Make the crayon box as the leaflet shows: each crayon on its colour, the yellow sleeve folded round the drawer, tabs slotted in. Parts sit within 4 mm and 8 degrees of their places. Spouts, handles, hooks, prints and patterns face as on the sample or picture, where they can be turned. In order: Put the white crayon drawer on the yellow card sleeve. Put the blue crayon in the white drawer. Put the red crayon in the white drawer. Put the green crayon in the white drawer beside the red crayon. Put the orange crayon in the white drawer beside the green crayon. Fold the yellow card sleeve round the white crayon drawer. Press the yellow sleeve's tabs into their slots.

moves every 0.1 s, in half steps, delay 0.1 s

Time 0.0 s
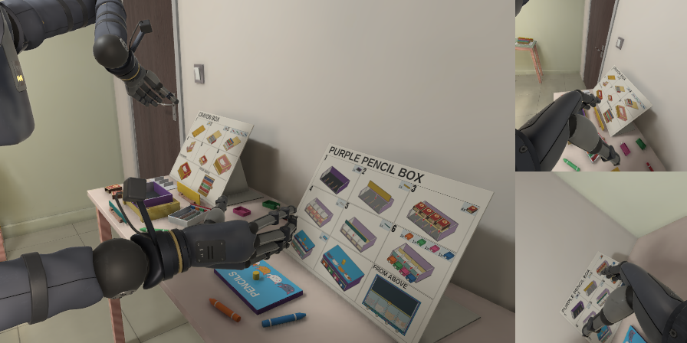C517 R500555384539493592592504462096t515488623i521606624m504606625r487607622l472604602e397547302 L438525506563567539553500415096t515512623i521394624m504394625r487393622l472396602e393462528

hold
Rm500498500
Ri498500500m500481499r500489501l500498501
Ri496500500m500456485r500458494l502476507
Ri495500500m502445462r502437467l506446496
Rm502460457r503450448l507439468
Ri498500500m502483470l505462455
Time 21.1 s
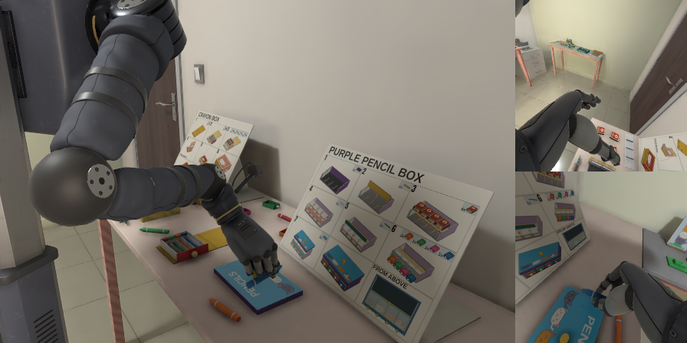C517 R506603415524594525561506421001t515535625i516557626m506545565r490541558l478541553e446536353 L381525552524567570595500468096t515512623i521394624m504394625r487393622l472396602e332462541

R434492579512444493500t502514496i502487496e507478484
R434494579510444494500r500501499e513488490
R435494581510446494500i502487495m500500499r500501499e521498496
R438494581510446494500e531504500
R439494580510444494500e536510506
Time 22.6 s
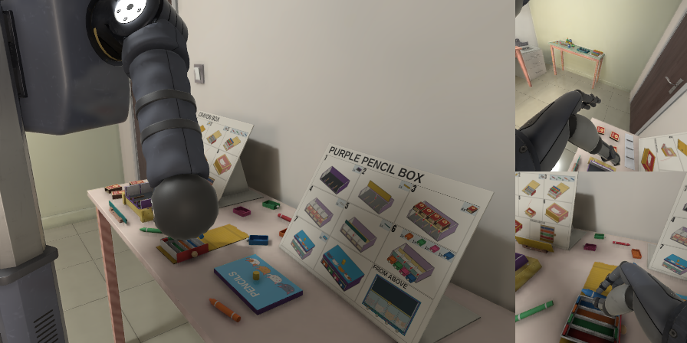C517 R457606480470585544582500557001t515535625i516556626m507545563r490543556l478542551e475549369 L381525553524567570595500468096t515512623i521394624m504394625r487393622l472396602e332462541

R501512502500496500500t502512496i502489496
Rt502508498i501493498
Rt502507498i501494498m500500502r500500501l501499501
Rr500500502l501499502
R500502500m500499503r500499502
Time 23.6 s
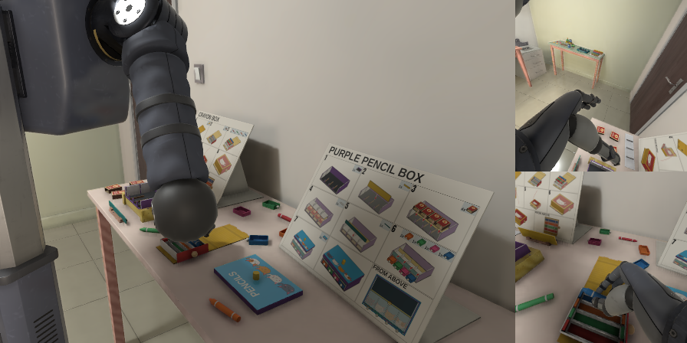C517 R455614481468585542579500561001t516535625i516557626m507544566r490541559l478541554e474551372 L381525552524567570595500468096t515512623i521394624m504394625r487393622l472396602e332462541

hold
hold
hold
Rt500505498i501494498
Rt500502500i500498500
Rt500499500i500501500
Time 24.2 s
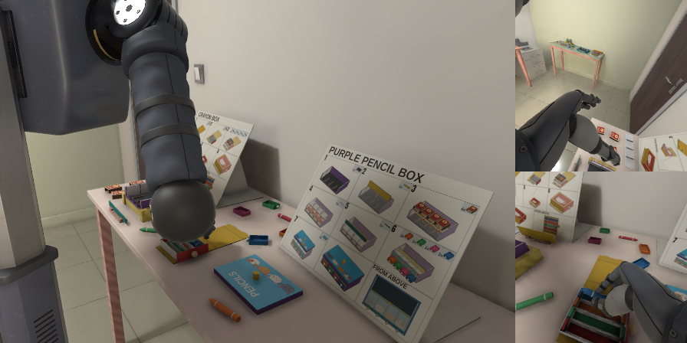C517 R455615481468585542579500561001t516534625i516557626m507544566r490541559l478541554e474551372 L381525552524567570595500468096t515512623i521394624m504394625r487393622l472396602e332462541

Rt500498500i500502500
Rt501497500i500503500
Rt500496500i499505500
Ri499506499m500499503r500500502l500500502
Rt499498499m500500505r500500503
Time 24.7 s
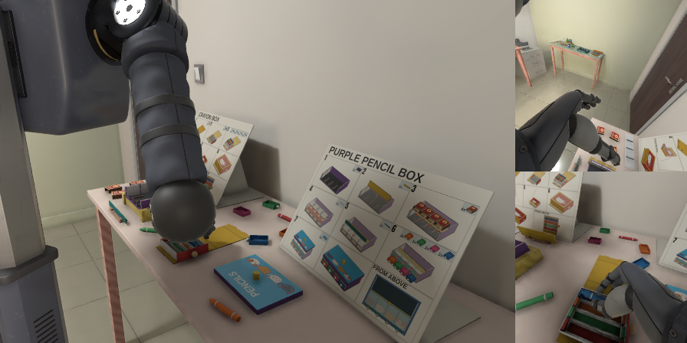C517 R455615481468585542579500561007t516530625i515561626m507544566r490541559l478541554e474551372 L381525552524567570595500468096t515512623i521394624m504394625r487393622l472396602e332462541

Rm500500505r500500504
Ri500501500m500500504l500500502
Rr500500502
Rm500500502r500500502l500500502
R500498500i500499500
Rr500499501l500499501
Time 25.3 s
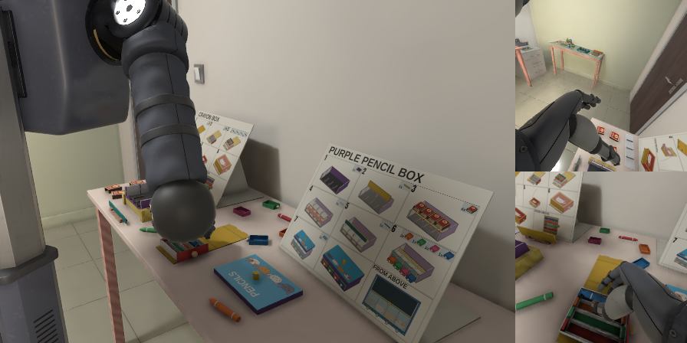C517 R455615481468585542579500561010t515529624i515565625m507543573r490541564l478541557e474551372 L381525552524567570595500468096t515512623i521394624m504394625r487393622l472396602e332462541

R500498500r500499501
R500496500l501498502
R500492500
R500486500e512496500
R500482500
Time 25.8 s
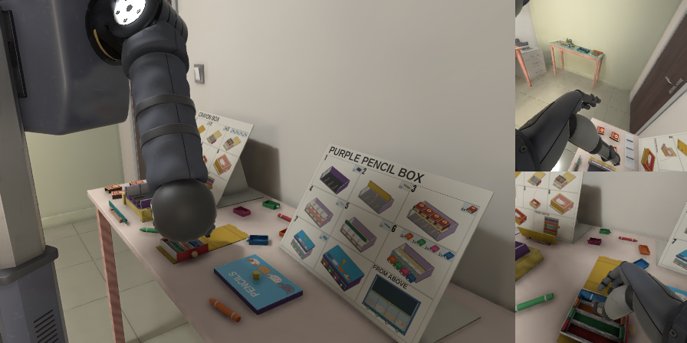C517 R455614481468585542579500561010t515529624i515564625m507543574r490540566l479539560e474551372 L381525552524567570595500468096t515512623i521394624m504394625r487393622l472396602e332462541

R502488499
hold
R500500500
hold
R497500502
R480500510
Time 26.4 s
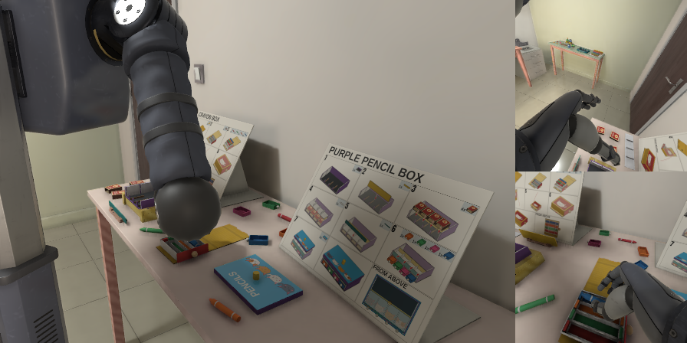C517 R455612481468585542579500561010t515529624i515564625m507543574r490540566l479539560e476550372 L381525552524567570595500468096t515512623i521394624m504394625r487393622l472396602e332462541

R461502517
R452506521
R453510520
R473510510e481512512
R496508498
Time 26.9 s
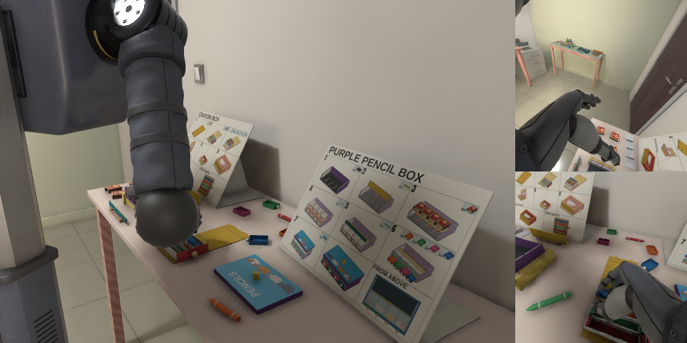C517 R446613485468585542579500561010t515529624i515564625m507543574r490540566l479539560e467555375 L381525552524567570595500468096t515512623i521394624m504394625r487393622l472396602e332462541

R510506489
R510504486
R510500486
R508500483
R500496469
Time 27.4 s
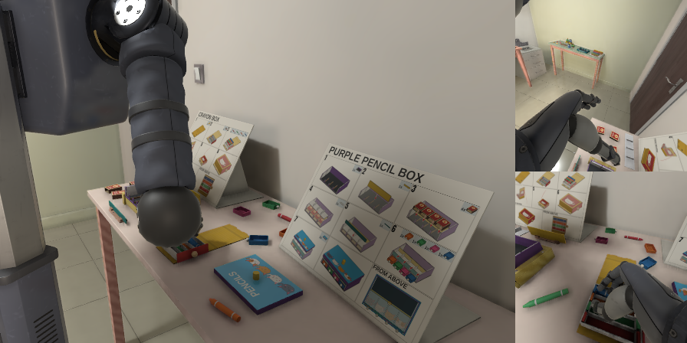C517 R447614483468585542579500561010t515529624i515564625m507543574r490540566l479539560e468554374 L381525552524567570595500468096t515512623i521394624m504394625r487393622l472396602e332462541

R493494455
R489496448
R486500447e491472463
R488508458
R492516472
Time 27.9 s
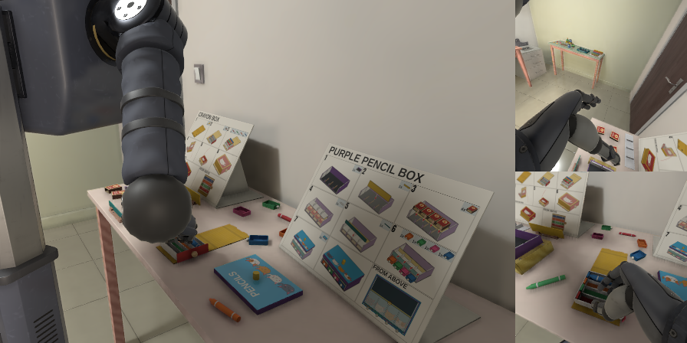C517 R445613472468585542579500561010t515529624i515564625m507543574r490540566l479539560e467547364 L381525552524567570595500468096t515512623i521394624m504394625r487393622l472396602e332462541

R499518487
R506514499
R509506506
R509502506
hold
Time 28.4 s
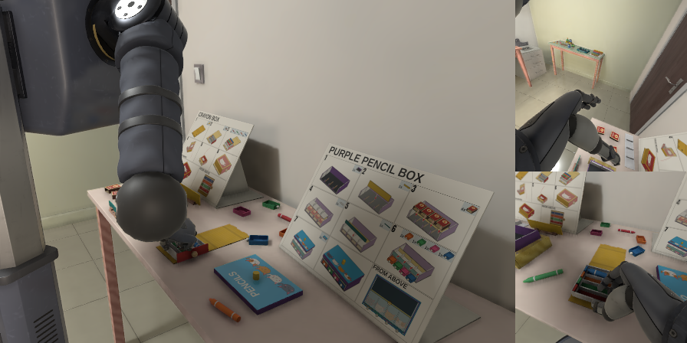C517 R445617469468585542579500561010t515529624i515564625m507543574r490540566l479539560e466546363 L381525552524567570595500468096t515512623i521394624m504394625r487393622l472396602e332462541

hold
R497498499
R496496498
hold
R499498498
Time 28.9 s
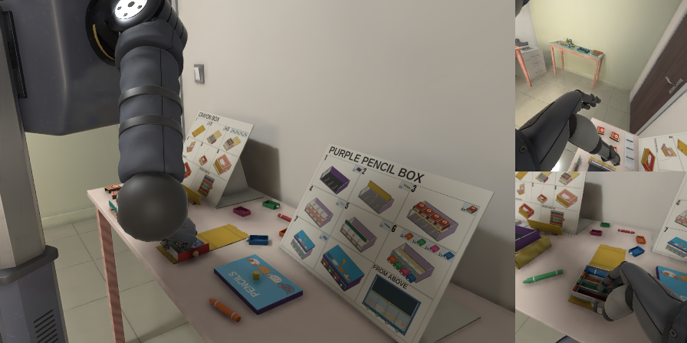C517 R445617468468585542579500561010t515529624i515564625m507543574r490540566l479539560e466546363 L381525552524567570595500468096t515512623i521394624m504394625r487393622l472396602e332462541

hold
hold
R501490509
R502480522
R504486537
R505496546
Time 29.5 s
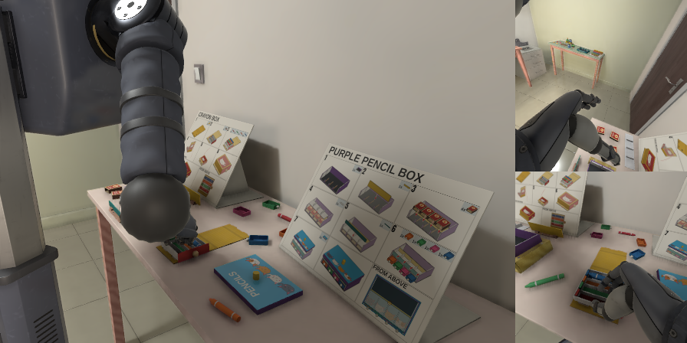C517 R445614472468585542579500561010t515529624i515564625m507543574r490540566l479539560e466547364 L381525552524567570595500468096t515512623i521394624m504394625r487393622l472396602e332462541

R506500551e510530543
R506500548e512528542
R506504529
R505508508
R508508497
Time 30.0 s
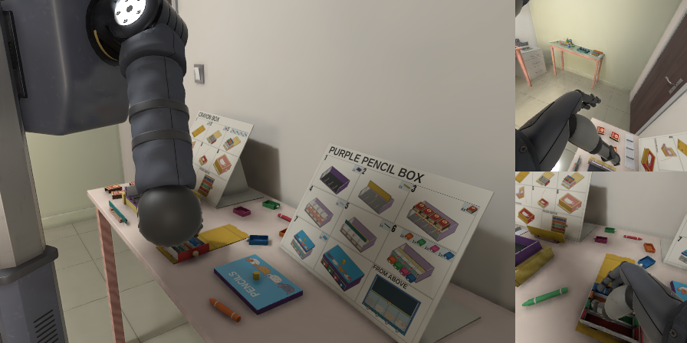C517 R447614482468585542579500561010t515529624i515564625m507543574r490540566l479539560e468553373 L381525553524567570595500468096t515512623i521394624m504394625r487393622l472396602e332462541

R507508493
R507508493
R508506495
R509504499
R508502502
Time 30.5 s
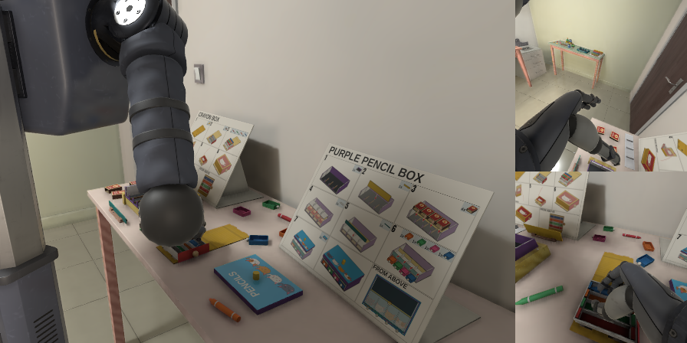C517 R449616481468585542579500561010t515529624i515564625m507543574r490540566l479539560e469553372 L381525552524567570595500468096t515512623i521394624m504394625r487393622l472396602e332462541

R506498501
R502496499
R498490497
R494484494
R495488496
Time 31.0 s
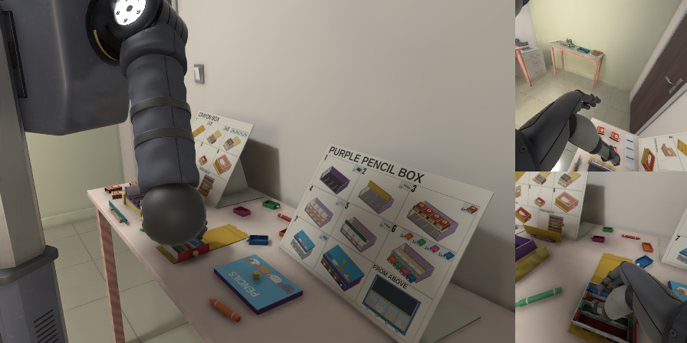C517 R450615481468585542579500561010t515529624i515564625m507543574r490540566l479539560e470552372 L381525552524567570595500468096t515512623i521394624m504394625r487393622l472396602e332462541

hold
hold
hold
R506480501t500491500i500509500
R514460508503502498500t500487500i500513500
R539452521511504495500t500489500e523492500
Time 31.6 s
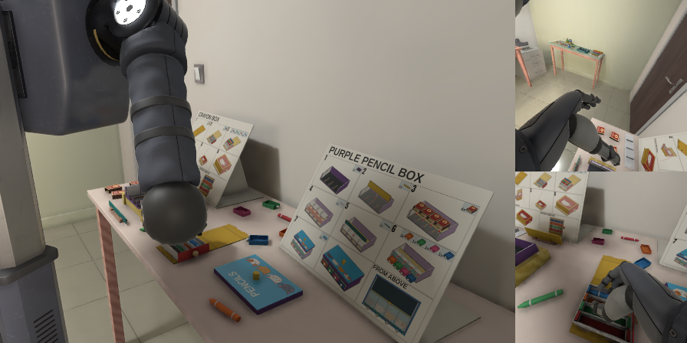C517 R450611481468585542579500561017t515524624i515569625m507543574r490540566l479539560e471552371 L381525553524567570595500468096t515512623i521394624m504394625r487393622l472396602e332462541

R567452536516506492500e536494508
R593462551515506490500e547500523
R604476560511506491500e554506537
R607484563505504492500e564504550
R608488564499502491500e570500555
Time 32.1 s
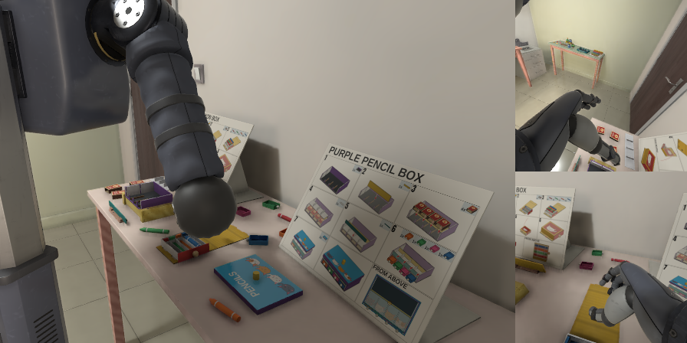C517 R469602492476581553582488556029t515516624i515577625m507543574r490540566l479539560e481551376 L381525552524567570595500468096t515512623i521394624m504394625r487393622l472396602e332462541

R610488566495502492500e575494564
R607488565490500492500e580486572
R608488567484498493500e585476579
R608492567478498495500e580470587
R610500566471496495500
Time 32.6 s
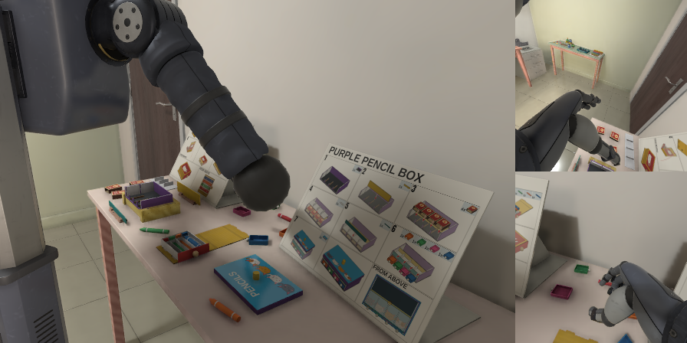C517 R502598511482587545581487558029t515516624i515577625m507543574r490540566l479539560e502548394 L381525552524567570595500468096t515512623i521394624m504394625r487393622l472396602e332462541

R606512561466492495500
R582530545472492496500
R552544527477496498500
R522540512487498498500
R508526505
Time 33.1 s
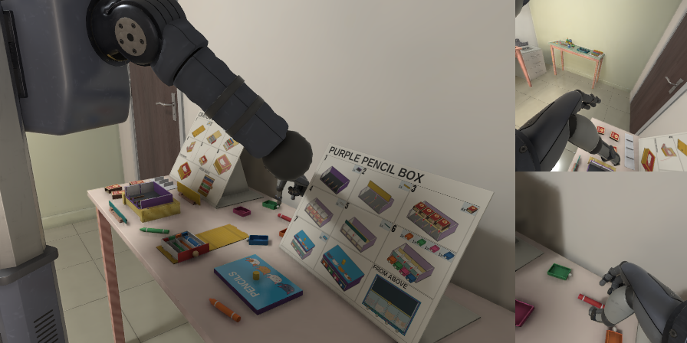C517 R524606523483596521577500564029t515516624i515577625m507543574r490540566l479539560e514542417 L381525553524567570595500468096t515512623i521394624m504394625r487393622l472396602e332462541

R500514500499500498500
hold
hold
R498518501t500505500i500496500
R497536502i500495500
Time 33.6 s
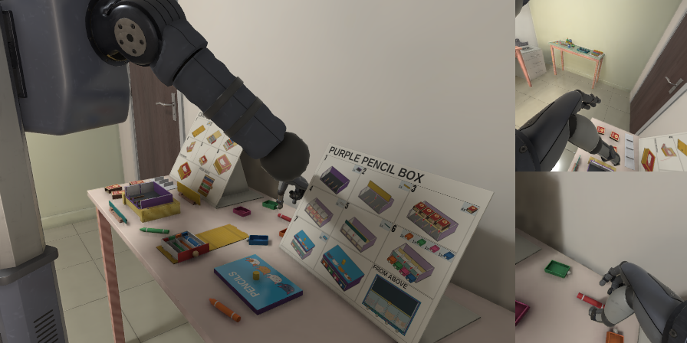C517 R525609523484597520577500564029t515516624i515577625m507543574r490540566l479539560e513543419 L381525552524567570595500468096t515512623i521394624m504394625r487393622l472396602e332462541

R496544500500498500500t500505500i500495500
R500542500t500504500i500495500
R500536500t500504500i500495500
R500528500t500504500i500495500
Rt500504500i500495500
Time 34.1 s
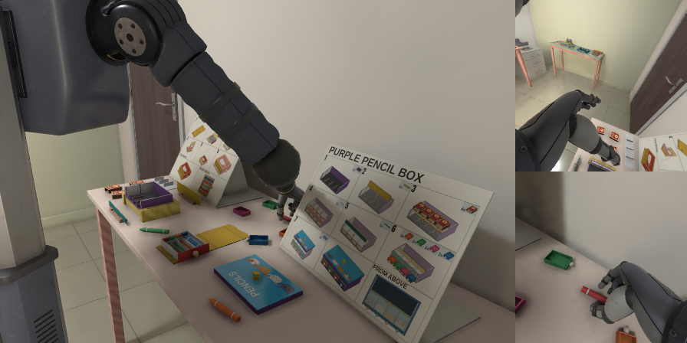C517 R524620523483597520576500565018t515523624i515569625m507543574r490540566l479539560e510547421 L381525552524567570595500468096t515512623i521394624m504394625r487393622l472396602e332462541

R499504498t500504500i500495500
Rt500504500i500495500
Rt500504500i500495500
Rt500505500i500495500
Rt500505500i501495500
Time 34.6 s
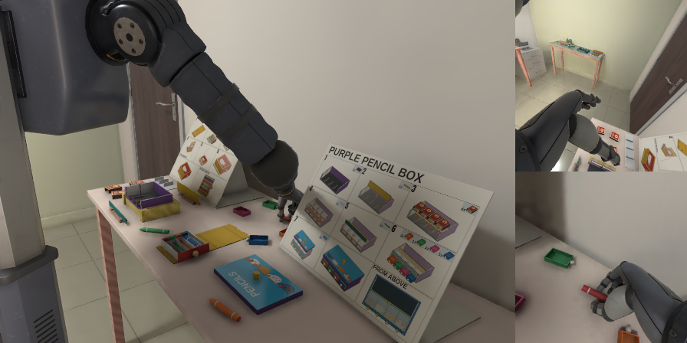C517 R524621523483597520576500565010t515527625i515561626m507543574r490540566l479539560e509548421 L381525552524567570595500468096t515512623i521394624m504394625r487393622l472396602e332462541

Rt500506500i501494500
Rt500506500i501494500
Rt499507500i500494500
Rt499503499i500498499
Rt500507497i501494497m500500499r500500499l500501499
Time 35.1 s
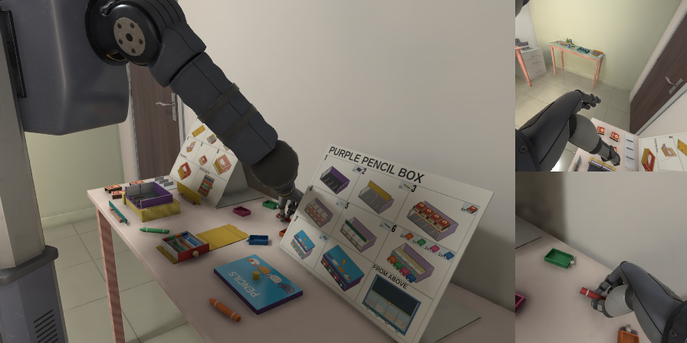C517 R524621523483597520576500565003t516532626i516556627m507543574r490540566l479539560e509548421 L381525552524567570595500468096t515512623i521394624m504394625r487393622l472396602e332462541

Rt500511496i502489495m500500497r500500497l501500497
Rt501513496i502488495l501500497
R500500500m500500497r500500497l501500497
Rm500500497r500500497l501500497
Rt501513496m500500497r500500497
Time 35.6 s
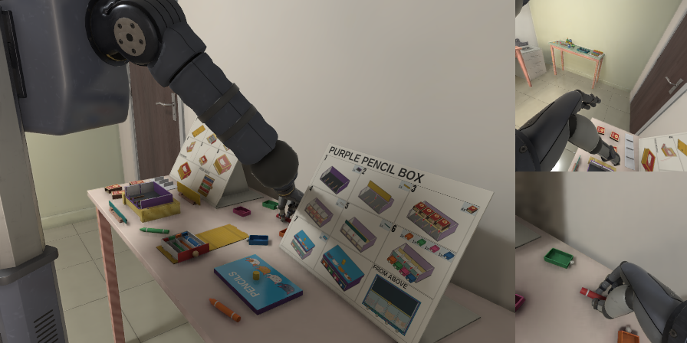C517 R524621523484597520576500564001t516532624i516554626m507543570r490540562l479539556e509548421 L381525552524567570595500468096t515512623i521394624m504394625r487393622l472396602e332462541

Rt500509498i501492497m500500497r500500497l500500498
Rt500506498i501495498m500500497l500501498
Rm500501498r499501499l500501499
R500496500l500501500
R500484500t500506499r499502500
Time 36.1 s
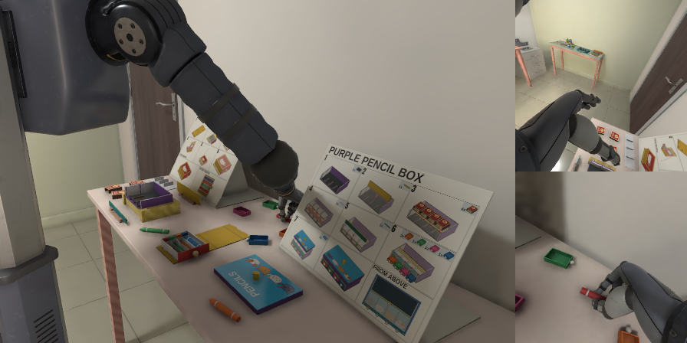C517 R524621523484597520576500564002t515532624i516555626m507544566r490540559l479540553e509548421 L381525552524567570595500468096t515512623i521394624m504394625r487393622l472396602e332462541

R500468500501498502500e519482493
R494444499499488503500
R489424497499474506500
R482428497499460510500t501507498i501493498m500500501
R475442497500450512500t501508498i501492498
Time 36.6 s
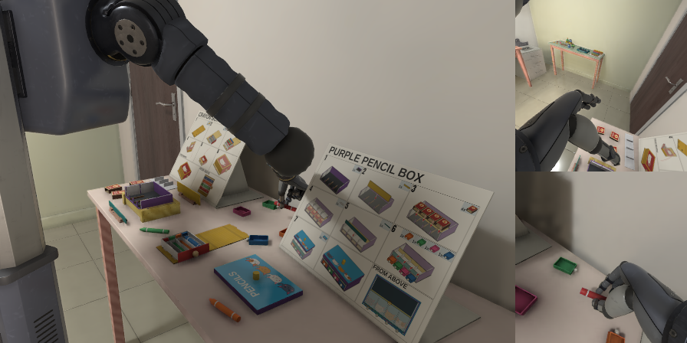C517 R522607523478596517567502574002t515532625i516555626m507544566r490542559l479540554e516541419 L381525552524567570595500468096t515512623i521394624m504394625r487393622l472396602e332462541

R467456492500446512500t501510497i501491497m500500499r500500499l500501499
R459468488500444512500i502490496m500500498r500501498l500501498
R450474484499444510500t502512497i502489496m500500497
R443478481499444510500t502513496i502488495r500501498
R439482477501444509500l500500499
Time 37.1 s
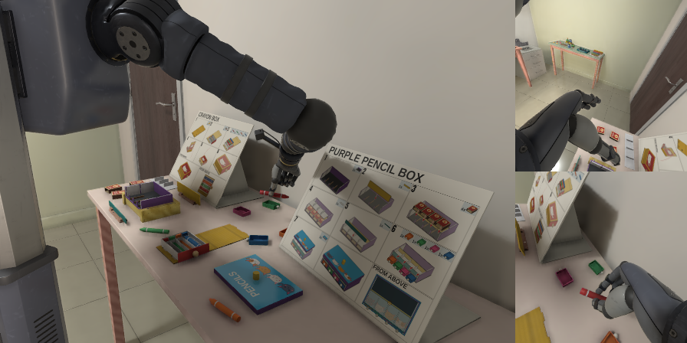C517 R511597519465594501522507597002t515533625i516555626m507545564r490543557l478541552e525528418 L381525552524567570595500468096t515512623i521394624m504394625r487393622l472396602e332462541

R435486475501442509500
R431488472501442509500
R429488473500444507500
R428488472500444507500
R427490470500444507500t502510497i502490496m500501499
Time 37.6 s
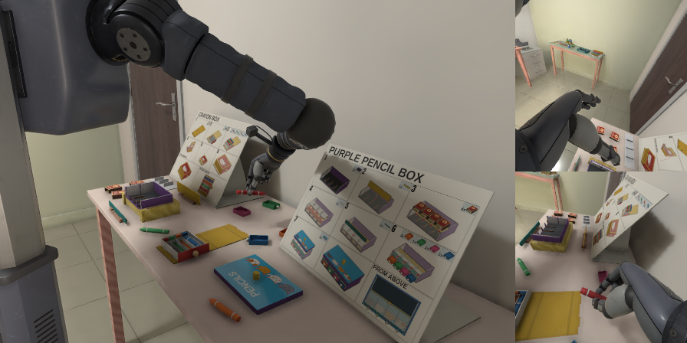C517 R492594511463591482469506595001t515533624i516555625m507545564r490543556l478541551e525528421 L381525552524567570595500468096t515512623i521394624m504394625r487393622l472396602e332462541

R428492467499444506500t502511497i502488496
R428494467500444504500i502490496
R429496466500444504500t501507498i501493498
R431496465500444504500t501506498i501494498m500499502r500500501l501500501
R430498463498444504500m500499503r500499502l501500502
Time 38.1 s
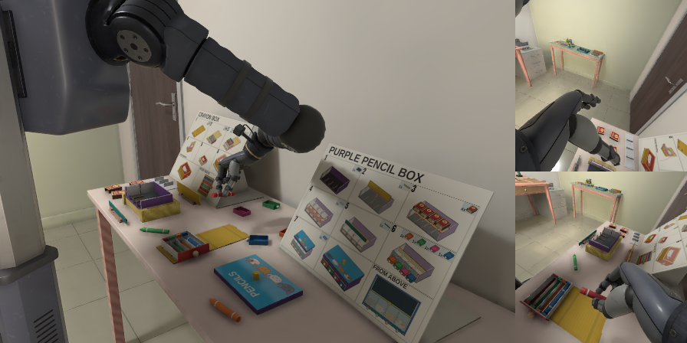C517 R473592501473590465425503566002t516533624i516555626m507545563r490543556l478541551e522532428 L381525552524567570595500468096t515512623i521394624m504394625r487393622l472396602e332462541

R430498463499444503500t501506499
R433500461499446503500l500499501e481510545
R437504459498446501500m500500501r500500501l500499501
R439506458497444499500
R441510454497444499500
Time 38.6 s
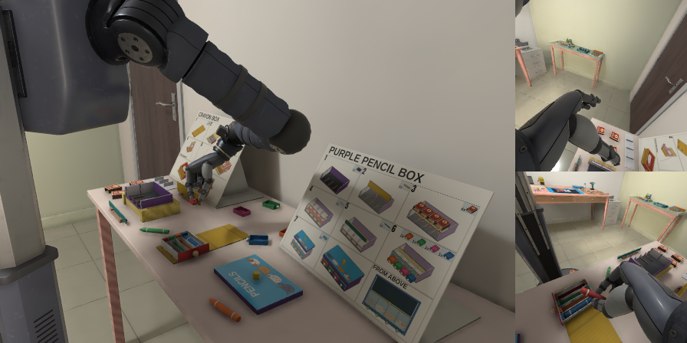C517 R455592490494589455402502518002t516532625i516555626m507544566r490542559l478540553e517536440 L381525552524567570595500468096t515512623i521394624m504394625r487393622l472396602e332462541

R449514452497444499500
R457520447494446499500
R471532438493446497500
R483544435493446497500
R492554446492450498500
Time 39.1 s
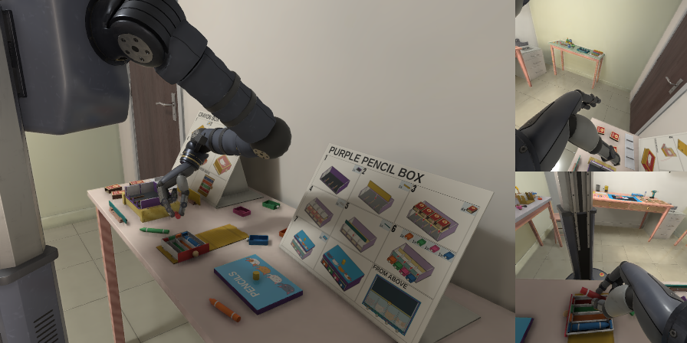C517 R445597477517587454404503471002t516532625i516555626m507545566r490542559l478540554e508541450 L381525553524567570595500468096t515512623i521394624m504394625r487393622l472396602e332462541

R497556464493458500500t501507498i501493498
R498534482496476500500
R499510494t501506498i501494498
hold
R502500499
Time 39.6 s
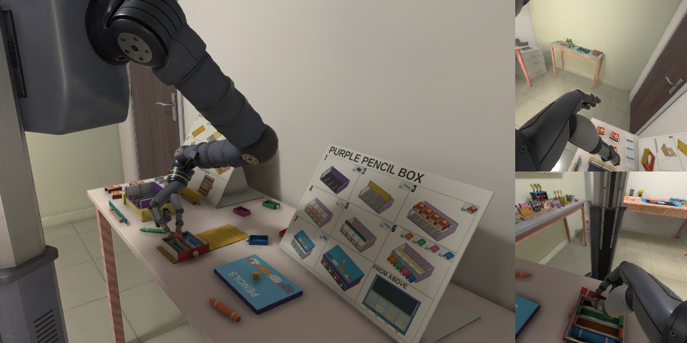C517 R445607469531585457418502443002t516533625i516555626m507545566r490542559l478540554e501545453 L381525553524567570595500468096t515512623i521394624m504394625r487393622l472396602e332462541

R500502500500500500500
R500508500500496500500
R499514498500492500500
R499510498
hold
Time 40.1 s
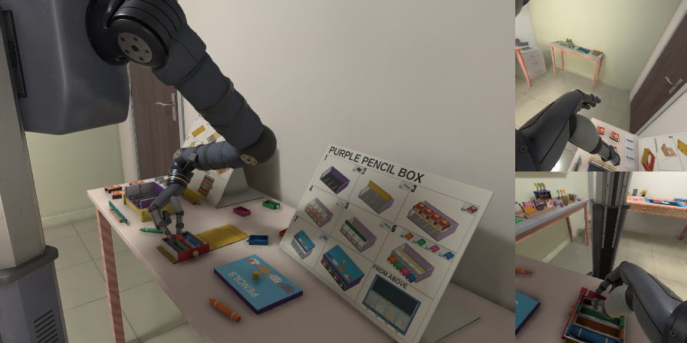C517 R445609468533585458420502441002t516532624i517555626m507545566r490542559l478540554e500545454 L381525553524567570595500468096t515512623i521394624m504394625r487393622l472396602e332462541

hold
R496512505498498501500
R495526510497498499500
R495526508
R497520502499498498500
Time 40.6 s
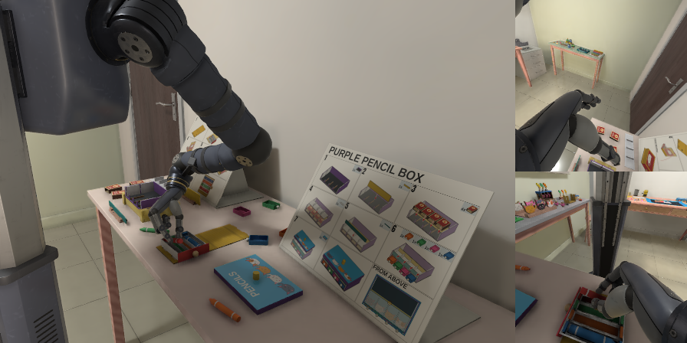C517 R444612469533584457420501440002t516532624i517555626m507545566r490542559l478540554e497547455 L381525552524567570595500468096t515512623i521394624m504394625r487393622l472396602e332462541

R500512500
hold
hold
hold
Rt500505499i500495499
Rt500502500i500498500
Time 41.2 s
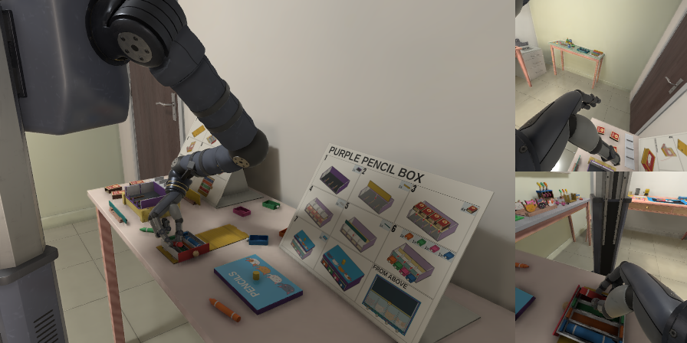C517 R444615470534584457421501439002t516532624i517555626m507545566r490542559l478540554e495547456 L381525552524567570595500468096t515512623i521394624m504394625r487393622l472396602e332462541

Rt500499500i500501500
Rt500498500i500502500
Rt500497499i500503499
Rt501496500i500504500
Rt500497500i499507500m500500502r500499503l500500502
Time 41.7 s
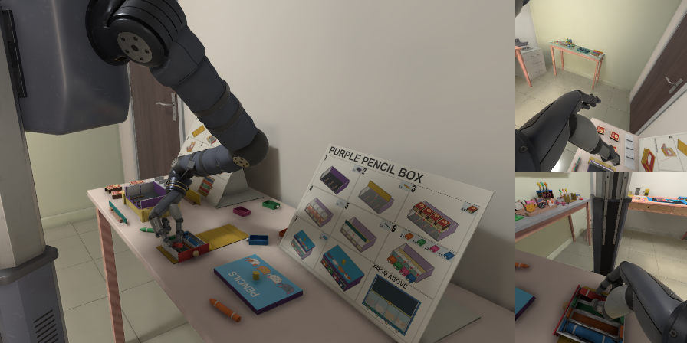C517 R444615470534584457421501439005t516530625i516557626m507545566r490542559l478540554e495547456 L381525552524567570595500468096t515512623i521394624m504394625r487393622l472396602e332462541

Rt499500500i499506500m499501503r500498503
Rm499501504r500498504
Rm500500502r500499503l500500502
Rt500501500m500500502
Rm500500502r500500502
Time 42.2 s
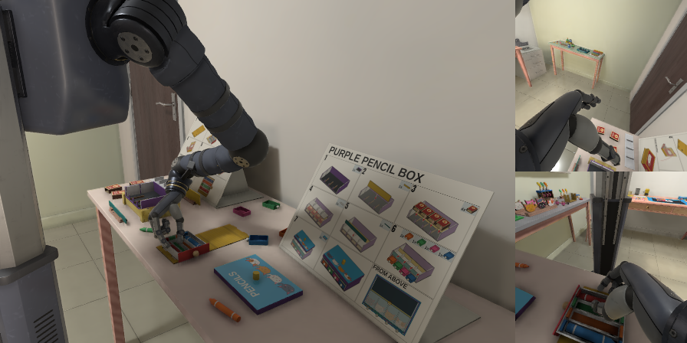C517 R444615470534584457421501439011t515529624i515564626m506545570r490540564l478540557e495547456 L381525552524567570595500468096t515512623i521394624m504394625r487393622l472396602e332462541

R500498500l501500502
hold
R500498500m500499501
R500496500l500499501
R500492500m500499501
R500486500m500499501
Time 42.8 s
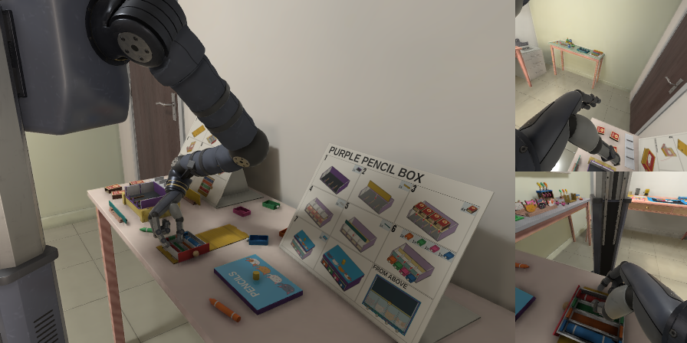C517 R444615470534584457421501439010t515529624i515564626m506545572r490540565l479540559e495547456 L381525552524567570595500468096t515512623i521394624m504394625r487393622l472396602e332462541

R499482498
R499488498m500500501
hold
hold
R499484503500510500500t500496500i500504500
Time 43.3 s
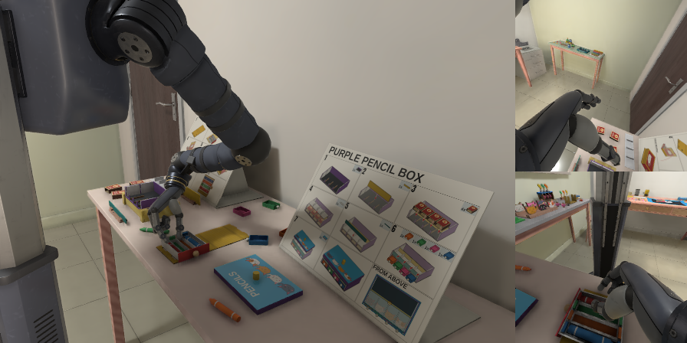C517 R444612470534584457421501439010t515529624i515564626m506544574r490540565l478539559e497547456 L381525552524567570595500468096t515512623i521394624m504394625r487393622l472396602e332462541

R500468507500522500500t500488500i500512500
R498466513501536502500t500488500i500512500e533486482
R496474517501548502500
R492480521502556499500
R489486521502556499500
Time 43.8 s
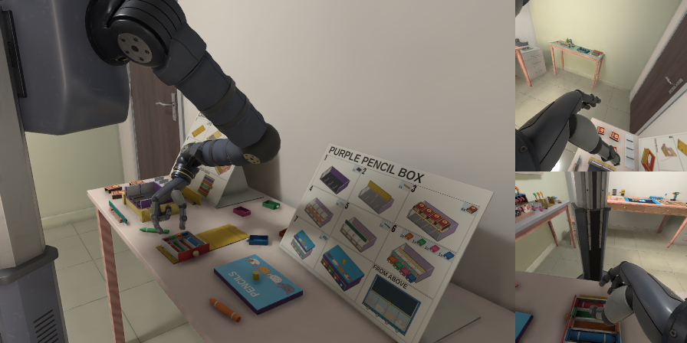C517 R443606472524584452410501457026t515518624i515576626m506544574r490540565l478539559e503544452 L381525552524567570595500468096t515512623i521394624m504394625r487393622l472396602e332462541

R485488521501556502500
R483490522501556502500
R484494524502556499500
R484494524502556499500
R483494522502556499500
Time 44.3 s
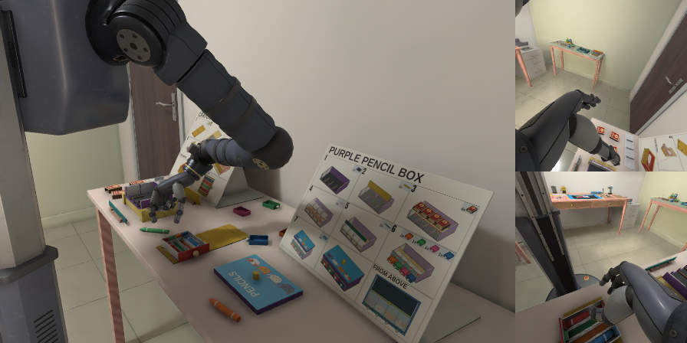C517 R438602478494585447401502514029t515517624i515577626m506544574r490540565l478539559e508545440 L381525552524567570595500468096t515512623i521394624m504394625r487393622l472396602e332462541

R483494522502556499500
R486494523503556501500
R489494524503556501500
R490494522502554499500
R490494522502554499500
